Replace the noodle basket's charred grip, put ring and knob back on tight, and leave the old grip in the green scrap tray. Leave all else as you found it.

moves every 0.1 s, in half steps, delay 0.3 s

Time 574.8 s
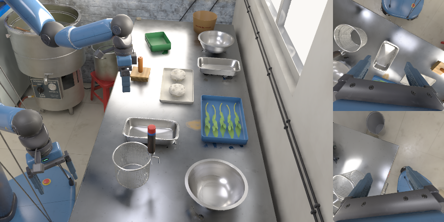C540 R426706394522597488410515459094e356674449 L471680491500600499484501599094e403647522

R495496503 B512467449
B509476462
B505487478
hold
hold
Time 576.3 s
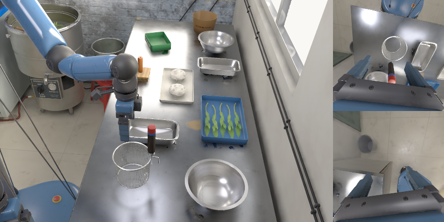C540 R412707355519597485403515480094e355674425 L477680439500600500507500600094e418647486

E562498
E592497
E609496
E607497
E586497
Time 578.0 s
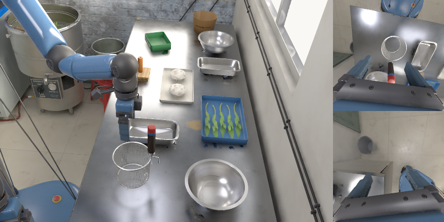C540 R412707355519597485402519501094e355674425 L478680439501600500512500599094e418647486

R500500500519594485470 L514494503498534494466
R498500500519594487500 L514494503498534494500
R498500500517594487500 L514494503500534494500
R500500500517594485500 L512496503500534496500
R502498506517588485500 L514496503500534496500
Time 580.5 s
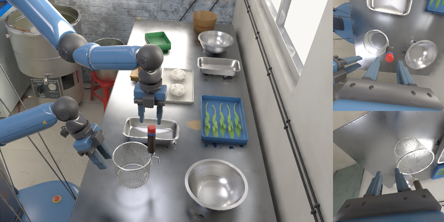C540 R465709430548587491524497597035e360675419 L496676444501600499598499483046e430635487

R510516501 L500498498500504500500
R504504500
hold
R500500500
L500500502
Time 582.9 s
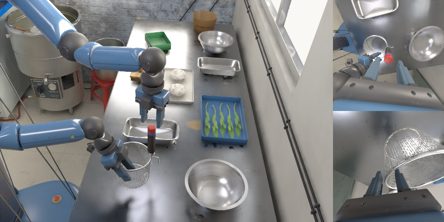C540 R479729431549587492522496597020e371674421 L497678444500600500579500439046e430634486

L500500500500594500500
L500500500500592500500
L500498500500592500500
L500498500500586500500
L500500500500554500500
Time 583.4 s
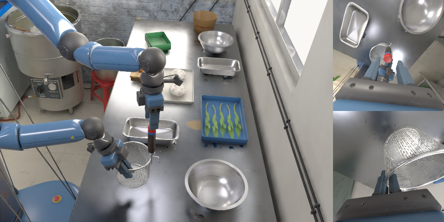C540 R479729431549587493522495597010e371674421 L496678444500600500511500401046e430634486

hold
hold
hold
L500518502500500500492
L500536502
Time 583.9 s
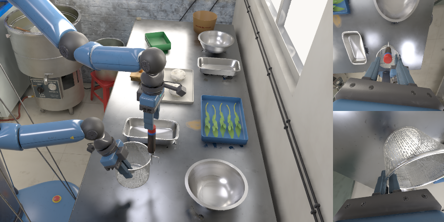C540 R479729431549587493522495597010e371674421 L497678444500600500470500405046e430634486

L502538502
L502528502
L500514502498500498500
L500504500
hold
L500498500500500500462
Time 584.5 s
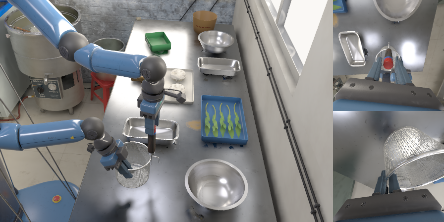C540 R479729431549587493522495597010e371674421 L497686444500600500470500405038e430635487

hold
L500500500
hold
hold
hold
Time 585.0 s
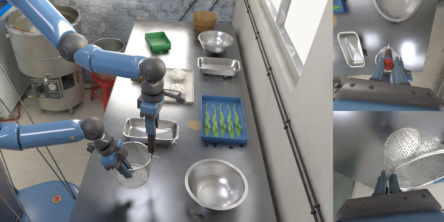C540 R479729431549587493522495597010e371674421 L497686444500600499470500405026e430636487

L500500500500454500500
L500500500500408500500
L500500500500394500500
L500498500500392500500
L500498500500392500500
L500498500500392500500
L500498500500394500500
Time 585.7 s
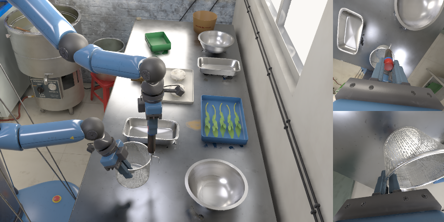C540 R479729431549587493522495597010e371674421 L497686444500600500544500410026e430635487

L500498500500394500500
L500498498500392500500
L500498498500392500500
L500498498500392498500
L502498500500392498500
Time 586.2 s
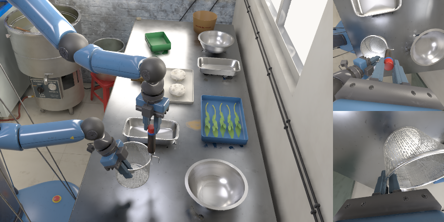C540 R479729431549587493522495597010e371674421 L497686444500600500600500491026e430635487

L502498500500394498500
L502498500500394498500
L502498500500392498500
L502498500500392498500
L502498500500394498500
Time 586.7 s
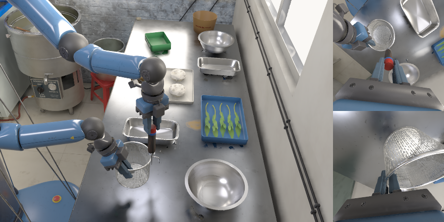C540 R479729431549587493522495597010e371674421 L497686444499600500567500574026e430635487

L502498500500394498500
L502498500500392498500
L502498502500392500500
L502498502500392500500
L502498500500392500500
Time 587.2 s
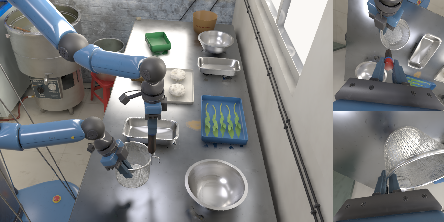C540 R479729431549587493522495597010e371674421 L497686444500600500461500592026e430635487

L500498500500394500500
L500498500500394500500
L500500500500392500500
L500500500500392500500
L500500502500394500500
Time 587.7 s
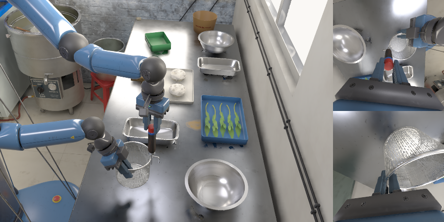C540 R479729431549587493522495597010e371674421 L497686444500600499403500525026e430635487

L500500502500400500510
L500500500500442500508
L500500500502492500500
L500500500500546498500
L500500502500588498500
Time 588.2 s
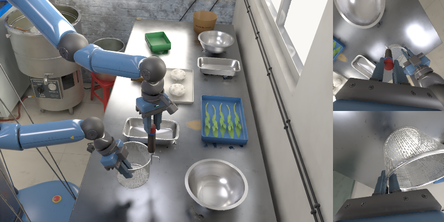C540 R479729431549587493522495597010e371674421 L497686444500600499424499435026e430635487

L500500500500604500500
L500498500500606500500
L500498500500606500500
L500500500502606500500
L500500500500606498500
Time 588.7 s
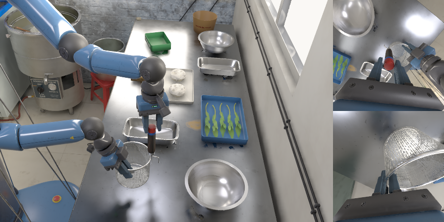C540 R479729431549587493522495597010e371674421 L497686444500600499400500493034e430635487

L498500500500606500500
L498500500500606500500
L500498500500606500500
L500500500500606500500
L500500500500606500500
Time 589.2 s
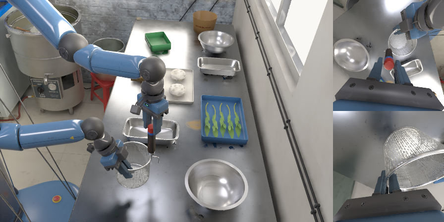C540 R479729431549587493522495597010e371674421 L497686444500600500442500581034e429635487

L500500500500606500500
L500498500500604500500
L500498500500606500500
L500500500500606498500
L500500500500606498500
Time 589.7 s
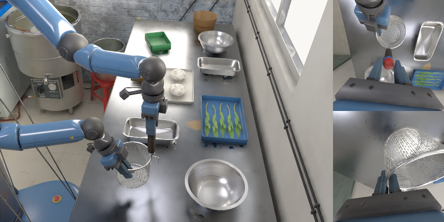C540 R479729431549587493522495597010e371674421 L497686444500600500538500592034e430635487

L498500500500606500500
L498500500502606500500
L500500500502606500500
L500498500500606500500
L500498500500606500500
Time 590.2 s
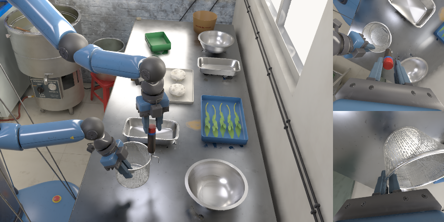C540 R479729431549587493522495597010e371674421 L497686444500600499599500516034e429636487

L500500500500606500500
L500500500500606500500
L500498502500606500500
L500498500500604500500
L500500500500606500500
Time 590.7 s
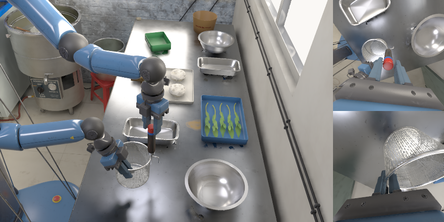C540 R479729431549587493522495597010e371674421 L497686444500600500565500424034e430635487

L500500500500600498466
L500500500498564500500
L500500500500526500500
hold
L498500500500502500500
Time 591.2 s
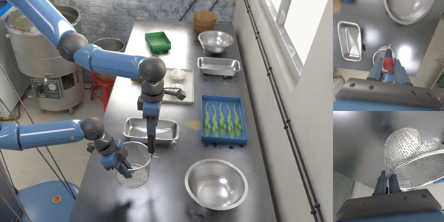C540 R479729431549587493522495597010e371674421 L497686444500600500476500403034e430635487

hold
hold
L500500500
hold
hold
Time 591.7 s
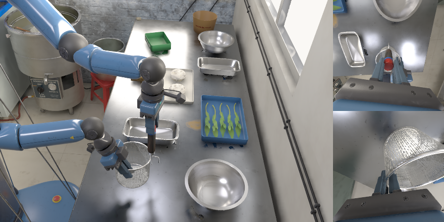C540 R479729431549587493522495597010e371674421 L497686444500600500470500405025e429636487

L500500500500454500500
L500500500500408500500
L500498500500394500500
L500498500498392500500
L500498500498394500500
L500498498500394500500
L500498498500392498500
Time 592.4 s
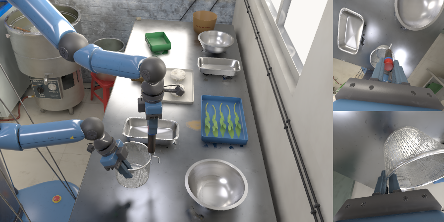C540 R479729431549587493522495597010e371674421 L497686444500600500544500410025e430635487

L500498498500392498500
L502498498498392498500
L502498500498394498500
L502498500500394498500
L502498500500392498500
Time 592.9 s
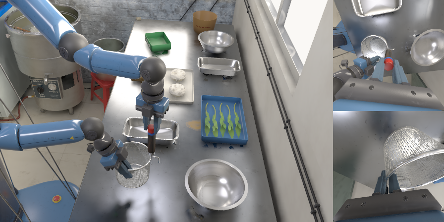C540 R479729431549587493522495597010e371674421 L497686444499600500598501481025e430635487

L502498500500392498500
L502498500500394498500
L502498500502392498500
L502498500502392498500
L502498500502392498500
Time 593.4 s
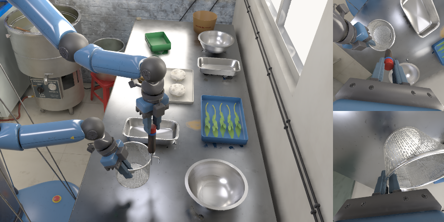C540 R479729431549587493523495597010e371674421 L497686444499600499559501580025e430635487

L502498502502392498500
L502498502502394500500
L502498502500394500500
L500498502500392500500
L500498502502392500500
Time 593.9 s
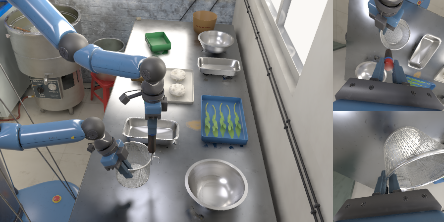C540 R479729431549587493522495597010e372674421 L497686444500600499471501596025e430635487

L500498500502392500500
L500498500500394500500
L500498502500394500500
L500500502500392500500
L500500500500392500500
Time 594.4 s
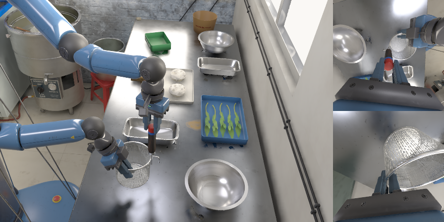C540 R479729431549587493522495597010e371674421 L497686444500600500401500515025e430635487

L500500500500402500510
L500500500500442500509
L500500500500492500500
L500500500500546500500
L500500500500588500500
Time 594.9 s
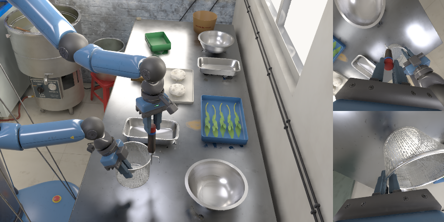C540 R479729431549587493522495597010e371674421 L497685444500600500425500434025e430635487

L500498500500604498500
L500498500500606498500
L498500500500606500500
L498500500500606500500
L500500500500604500500
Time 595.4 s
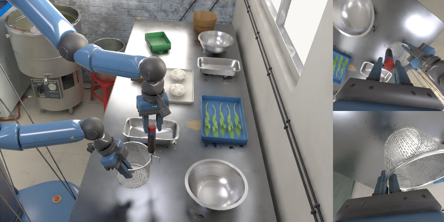C540 R479729431549587493522495597010e371674421 L497685444501600500400501493034e429635487

L500500500500606500500
L500500502500606500500
L500500502500606500500
L500498500500606500500
L500498500500606500500
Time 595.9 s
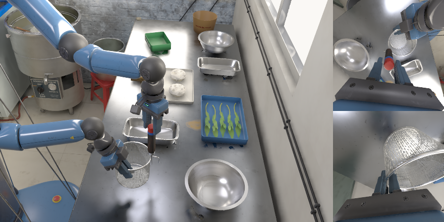C540 R479729431549587493522495597010e371674421 L497686444500600499442501581034e429636487

L498500500502606500500
L500500500500606498500
L500498498500606500500
L500500500500606500500
L500500500500606500500
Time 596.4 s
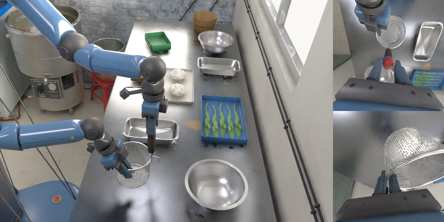C540 R479729431549587493522495597010e371674421 L497686444500600500538500592034e430636487

L500500500500606500500
L500498500500606498500
L498498500500606498500
L498500500500606500500
L500500500500606500500
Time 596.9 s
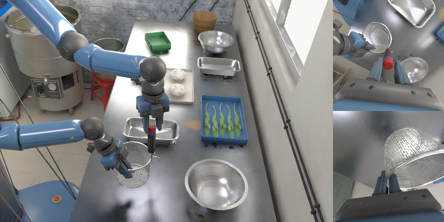C540 R479729431549587493522495597010e371674421 L497685444500600499600500506034e430635487

L500500500500606500500
L500500500500606500500
L500498500500606498500
L500498500500604498500
L498500500500606500500
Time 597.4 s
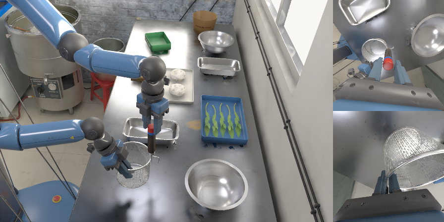C540 R479729431549587493522495597010e371674421 L497686444500600500565500424034e430635487

L500500500500600500466
L500500502500564500500
L500500502500526500500
hold
hold
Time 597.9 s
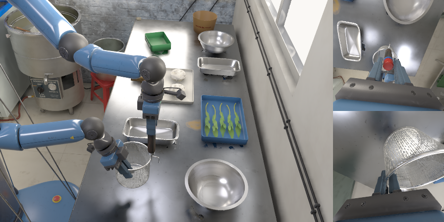C540 R479729431549587493522495597010e371674421 L497686444500600500476500403034e430635487

L500498500
hold
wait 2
L500498500500456500500
L500498500500410500500
L500498500500394500500
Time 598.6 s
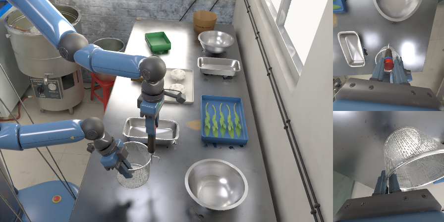C540 R479729431549587493522495597010e371674421 L497686444500600500471499404026e430635487

L500498500500392500500
L500498500500392500500
L500498500500392500500
L500498500500394500500
L500498500500394500500
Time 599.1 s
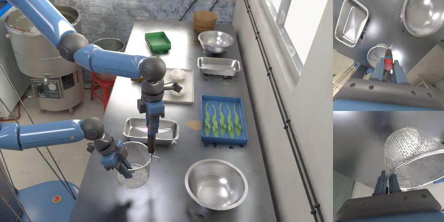C540 R479729431549587493522495597010e371674421 L497686444500600499553500415026e430635487

L500498500500392500500
L500498498500392500500
L502498498500394500500
L502498500500394500500
L502498500500392498500
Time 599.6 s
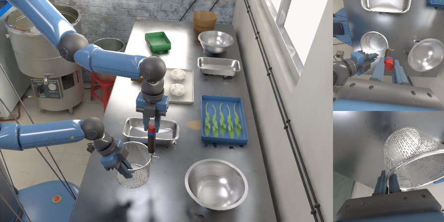C540 R479729431549587493522495597010e371674421 L497686444500600499599500512026e430635487

L500498500500392498500
L502498500500392500500
L502498500500394500500
L502498500502394500500
L502498500502392500500
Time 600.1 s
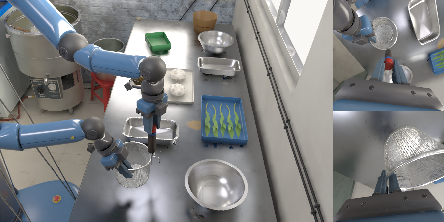C540 R479729431549587493522495597010e371674421 L497686444500600499550501586026e430635487

L500498502500392498500
L500498502500392498500
L502498500500392500500
L502498500500394500500
L502498500500394500500
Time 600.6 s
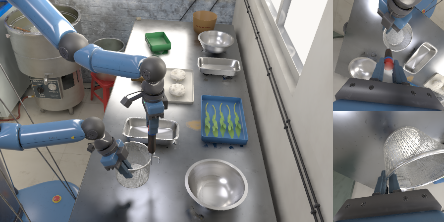C540 R479729431549587493522495597010e371674421 L497685444500600499452501588026e429636487

L500498500500392500500
L500498500500392500500
L500498500500394500500
L500498500500394500500
L500498500500400500510
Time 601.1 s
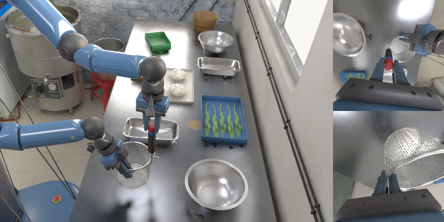C540 R479729431549587493522495597010e371674421 L497685444500600499400500504026e430635487

L500498500500442500508
L500498500500492500500
L500500500500546500500
L500502502500588500500
L500500502500604498500
